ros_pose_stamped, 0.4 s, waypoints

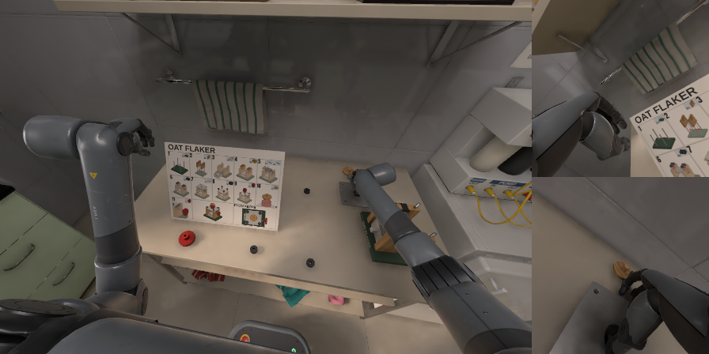R 726 -304 4, 1 0 -100, 99 -14 1, 35, tips 17 11 112, 27 81 113, 6 44 75, -13 40 67. L 498 421 317, 32 10 -94, -91 -24 -34, 14, tips 16 -31 123, 25 -62 124, 6 -62 124, -13 -40 66. Base. Camera 128 13 649, 68 11 -73, 16 -99 0
right_pose: {position: {x: 0.7258, y: -0.3037, z: 0.0044}, orientation: {x: 0.755, y: 0.656, z: 0.002, w: 0.002}}
right_gripper: {position: 0.0345}
right_thumb: {thumb_x: 0.0167, thumb_y: 0.0113, thumb_z: 0.1116}
right_index: {index_x: 0.0270, index_y: 0.0811, index_z: 0.1128}
right_middle: {middle_x: 0.0056, middle_y: 0.0436, middle_z: 0.0751}
right_ring: {ring_x: -0.0131, ring_y: 0.0402, ring_z: 0.0670}
left_pose: {position: {x: 0.4980, y: 0.4214, z: 0.3171}, orientation: {x: -0.780, y: 0.601, z: -0.100, w: 0.141}}
left_gripper: {position: 0.0141}
left_thumb: {thumb_x: 0.0162, thumb_y: -0.0314, thumb_z: 0.1234}
left_index: {index_x: 0.0249, index_y: -0.0621, index_z: 0.1243}
left_middle: {middle_x: 0.0056, middle_y: -0.0620, middle_z: 0.1239}
left_ring: {ring_x: -0.0131, ring_y: -0.0400, ring_z: 0.0662}
base: {forward: 0.0000, left: 0.0000, turn_left: 0.000}

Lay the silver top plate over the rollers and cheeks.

right_pose: {position: {x: 0.7259, y: -0.3037, z: -0.0015}, orientation: {x: 0.755, y: 0.656, z: 0.002, w: 0.003}}
right_gripper: {position: 0.0262}
right_thumb: {thumb_x: 0.0177, thumb_y: 0.0162, thumb_z: 0.1077}
right_index: {index_x: 0.0267, index_y: 0.0730, index_z: 0.1085}
right_middle: {middle_x: 0.0056, middle_y: 0.0435, middle_z: 0.0744}
right_ring: {ring_x: -0.0131, ring_y: 0.0410, ring_z: 0.0666}
left_pose: {position: {x: 0.4989, y: 0.4213, z: 0.3169}, orientation: {x: -0.780, y: 0.601, z: -0.099, w: 0.141}}
left_gripper: {position: 0.0143}
left_thumb: {thumb_x: 0.0163, thumb_y: -0.0306, thumb_z: 0.1235}
left_index: {index_x: 0.0252, index_y: -0.0621, index_z: 0.1243}
left_middle: {middle_x: 0.0056, middle_y: -0.0615, middle_z: 0.1239}
left_ring: {ring_x: -0.0132, ring_y: -0.0399, ring_z: 0.0660}
base: {forward: -0.0001, left: 0.0000, turn_left: 0.000}
